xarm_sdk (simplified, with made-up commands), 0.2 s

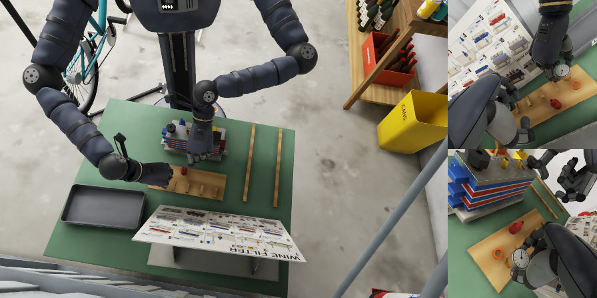R 554 -144 856, 0 0 -100, -2 100 0, 19, tips 15 24 124, 15 71 125, 6 44 67, -10 40 59, -21 40 54. L 520 -19 933, 1 0 -100, -94 34 -1, 18, tips 17 -24 106, 17 -70 108, 7 -44 75, -10 -40 66, -22 -39 60. Camera 892 -66 1751, -41 16 -90, 21 97 8
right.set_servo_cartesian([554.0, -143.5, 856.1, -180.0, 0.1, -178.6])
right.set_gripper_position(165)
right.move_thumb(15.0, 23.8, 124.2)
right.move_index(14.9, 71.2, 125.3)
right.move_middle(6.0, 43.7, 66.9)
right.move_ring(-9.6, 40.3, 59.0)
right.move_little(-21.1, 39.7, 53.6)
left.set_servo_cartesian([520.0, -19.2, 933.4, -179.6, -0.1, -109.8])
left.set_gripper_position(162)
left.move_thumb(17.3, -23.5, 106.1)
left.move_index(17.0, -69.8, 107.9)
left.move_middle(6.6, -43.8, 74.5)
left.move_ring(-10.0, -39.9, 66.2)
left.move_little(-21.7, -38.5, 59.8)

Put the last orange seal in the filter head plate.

right.set_servo_cartesian([544.7, -168.0, 875.9, -180.0, 0.1, -178.6])
right.set_gripper_position(33)
right.move_thumb(15.4, 34.3, 122.0)
right.move_index(16.1, 60.9, 122.6)
right.move_middle(6.0, 43.7, 64.7)
right.move_ring(-9.6, 41.3, 56.8)
right.move_little(-21.1, 40.5, 52.3)
left.set_servo_cartesian([519.6, -26.4, 927.3, -179.6, -0.1, -109.8])
left.set_gripper_position(161)
left.move_thumb(17.2, -23.3, 106.1)
left.move_index(17.0, -69.9, 107.8)
left.move_middle(6.6, -43.8, 74.6)
left.move_ring(-9.7, -39.7, 65.9)
left.move_little(-21.5, -38.5, 59.8)
